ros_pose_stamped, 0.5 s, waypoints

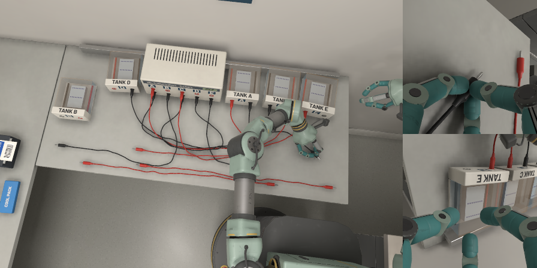R 667 -189 191, 1 56 -83, 52 70 49, 26, tips 0 -21 147, 18 11 147, -18 11 147. L 486 -67 19, -47 -60 -64, -40 -50 77, 6, tips 0 8 142, 11 -3 144, -12 -4 144. Base. Camera 196 355 1242, 25 3 -97, 12 -99 0
right_pose: {position: {x: 0.6674, y: -0.1890, z: 0.1910}, orientation: {x: -0.257, y: -0.920, z: -0.285, w: 0.074}}
right_gripper: {position: 0.0261}
right_thumb: {thumb_x: 0.0000, thumb_y: -0.0210, thumb_z: 0.1468}
right_index: {index_x: 0.0182, index_y: 0.0106, index_z: 0.1471}
right_middle: {middle_x: -0.0181, middle_y: 0.0106, middle_z: 0.1468}
left_pose: {position: {x: 0.4862, y: -0.0671, z: 0.0190}, orientation: {x: 0.855, y: -0.299, z: -0.138, w: 0.400}}
left_gripper: {position: 0.0058}
left_thumb: {thumb_x: 0.0000, thumb_y: 0.0085, thumb_z: 0.1423}
left_index: {index_x: 0.0114, index_y: -0.0032, index_z: 0.1444}
left_middle: {middle_x: -0.0118, middle_y: -0.0038, middle_z: 0.1445}
base: {forward: 0.0000, left: 0.0000, turn_left: 0.000}

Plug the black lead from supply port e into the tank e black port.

right_pose: {position: {x: 0.6673, y: -0.1889, z: 0.1911}, orientation: {x: -0.257, y: -0.920, z: -0.285, w: 0.074}}
right_gripper: {position: 0.0258}
right_thumb: {thumb_x: 0.0000, thumb_y: -0.0215, thumb_z: 0.1473}
right_index: {index_x: 0.0188, index_y: 0.0104, index_z: 0.1473}
right_middle: {middle_x: -0.0181, middle_y: 0.0107, middle_z: 0.1467}
left_pose: {position: {x: 0.5012, y: -0.0481, z: 0.0204}, orientation: {x: 0.857, y: -0.295, z: -0.136, w: 0.400}}
left_gripper: {position: 0.0105}
left_thumb: {thumb_x: 0.0000, thumb_y: 0.0161, thumb_z: 0.1454}
left_index: {index_x: 0.0125, index_y: -0.0072, index_z: 0.1449}
left_middle: {middle_x: -0.0133, middle_y: -0.0073, middle_z: 0.1450}
base: {forward: 0.0000, left: -0.0002, turn_left: 0.000}
